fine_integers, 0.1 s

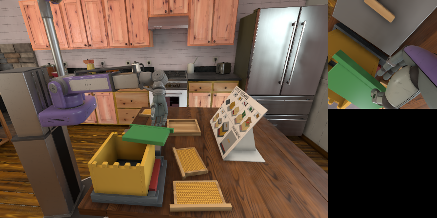R 559 -387 181, -21 -95 -24, 9 23 -97, 28, tips 15 25 121, 21 68 122, 4 69 122, -12 71 120, -28 73 108. Base. Camera 549 -1034 494, 8 93 -37, 99 -10 -3
55852,-38686,18068,-3086,-23721,18600,2812,1531,2516,12127,2107,6764,12248,443,6893,12219,-1230,7110,11958,-2753,7314,10769,0,0,0

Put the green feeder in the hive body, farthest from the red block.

55650,-39071,17155,-2477,-22231,20610,3032,1534,2416,12193,2108,7012,12312,343,7055,12284,-1233,7105,11961,-2747,7279,10754,-2,2,0
